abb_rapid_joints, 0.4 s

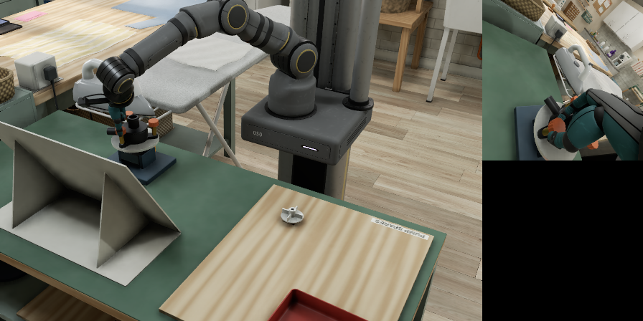R joints 28 48 9 62 -38 92 127, 464 -280 136, 0 0 -100, -78 -62 0, 10, tips 13 23 104, 13 54 105, 5 37 59. Torso joints 576. Base. Camera 1377 569 811, -74 -41 -53, -49 87 1
MoveAbsJ [28.2,48.3,9.1,61.7,-37.8,91.7,126.9], vmax, fine, tool0;
g_MoveTo 10.3;
Set_thumb [12.5,22.8,104.0];
Set_index [12.6,54.5,105.1];
Set_middle [5.5,36.9,58.5];
Set_torso [575.9];
Set_base [0.0,0.0,0.0];

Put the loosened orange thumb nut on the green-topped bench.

MoveAbsJ [36.7,26.3,14.6,97.9,-53.3,50.2,94.6], vmax, fine, tool0;
g_MoveTo 0.0;
Set_thumb [13.6,36.2,100.3];
Set_index [14.7,39.9,100.5];
Set_middle [5.5,36.9,55.5];
Set_base [0.1,0.0,0.0];
